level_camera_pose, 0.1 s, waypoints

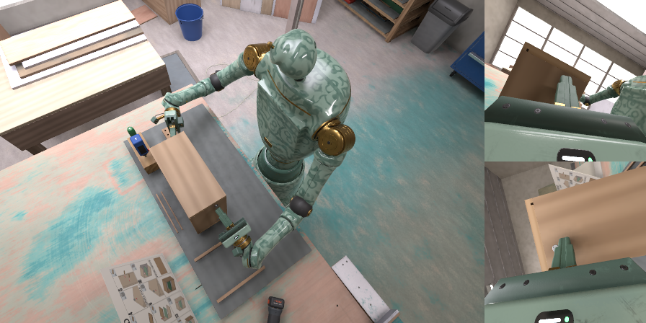R -249 952 563, 15 1 -99, 0 100 1, 0. L -48 927 263, -60 -40 70, 80 -27 54, 0. Base. Camera 1183, 3 89 45, 100 -4 0
R438738391515501401500600501000 L488732316440460570580473554000 B500500500

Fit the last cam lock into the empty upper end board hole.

L487732317441459569580474553000
